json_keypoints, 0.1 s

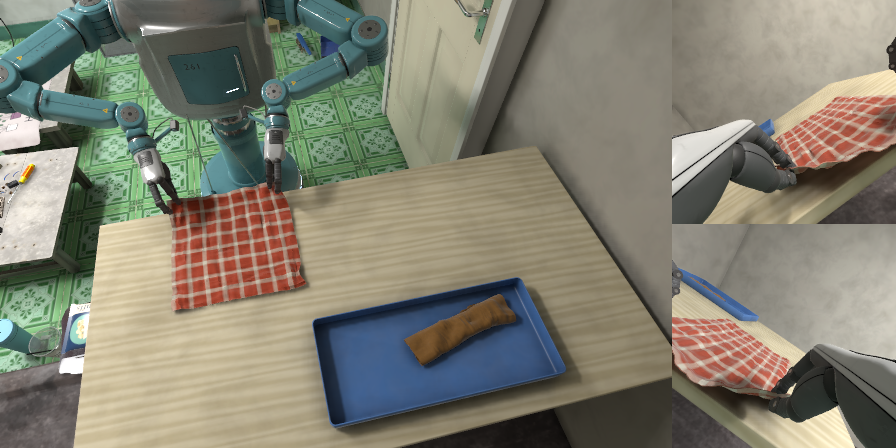R 564 -127 57, 36 21 -91, 93 1 37, 16, tips 15 36 125, 21 49 125, 4 85 125. L 564 123 58, 37 -20 -91, -93 0 -37, 10, tips 13 -41 125, 21 -51 126, 4 -82 125. Base. Camera 1248 159 877, -53 10 -84, 21 98 -2
{"right": {"points": [520.1, -151.8, 166.3, 547.3, -127.1, 50.7, 580.3, -126.8, 64.1], "thumb": [15.0, 36.2, 124.9], "index": [21.4, 49.3, 125.3], "middle": [4.0, 84.5, 125.1]}, "left": {"points": [520.1, 147.4, 166.9, 550.2, 123.3, 52.3, 577.9, 123.3, 63.4], "thumb": [12.8, -41.5, 124.6], "index": [21.2, -51.2, 125.8], "middle": [4.3, -81.5, 124.7]}, "base": [0.0, 0.0, 0.000]}

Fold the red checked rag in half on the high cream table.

{"right": {"points": [544.5, -152.0, 181.0, 561.2, -127.2, 64.4, 580.7, -127.1, 68.9], "thumb": [15.8, 43.5, 122.9], "index": [20.4, 43.3, 122.8], "middle": [4.0, 81.5, 125.1]}, "left": {"points": [543.4, 147.7, 181.2, 560.4, 123.1, 64.5, 580.4, 123.2, 69.2], "thumb": [16.9, -58.0, 118.3], "index": [19.6, -38.0, 121.0], "middle": [4.3, -77.8, 124.3]}, "base": [0.1, 0.0, 0.000]}
